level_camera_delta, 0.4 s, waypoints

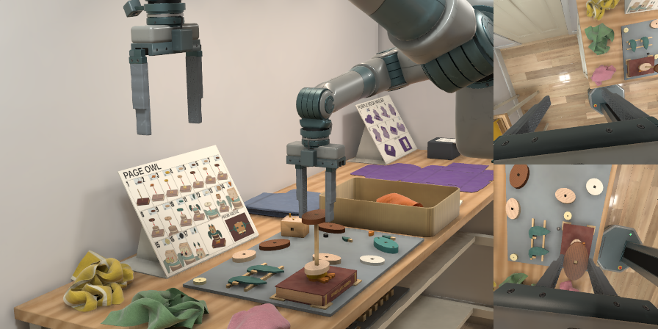R 148 484 1738, 0 100 0, 85 0 -52, 57. L -137 197 1328, 0 100 0, 55 0 83, 128. Base. Camera 680, -1 20 98, 100 3 0

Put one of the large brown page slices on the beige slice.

R500568500500500500490 L500500500500500500500 B500500500
